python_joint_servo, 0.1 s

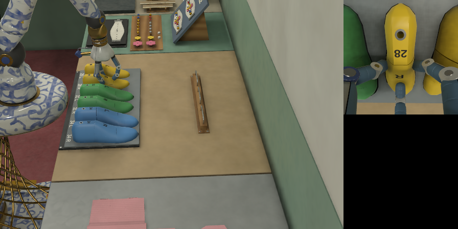R joints 0 20 31 132 -26 30 -8, 372 155 50, 8 -1 -100, 50 87 3, 42, tips 0 -31 147, 26 14 146, -24 13 146. Torso joints 489. Base. Camera 569 -1643 1078, 3 83 -56, 100 -4 -2
arm.servo_j([-0.003, 0.347, 0.541, 2.303, -0.458, 0.516, -0.141])
arm.gripper.move(0.042)
arm.move_thumb(0.000, -0.031, 0.147)
arm.move_index(0.026, 0.014, 0.146)
arm.move_middle(-0.024, 0.013, 0.146)
torso.move(0.489)
base.move(0.000, 0.000, 0.000)

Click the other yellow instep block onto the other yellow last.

arm.servo_j([-0.005, 0.351, 0.538, 2.303, -0.463, 0.513, -0.138])
arm.gripper.move(0.048)
arm.move_thumb(0.000, -0.034, 0.147)
arm.move_index(0.029, 0.016, 0.147)
arm.move_middle(-0.027, 0.015, 0.146)
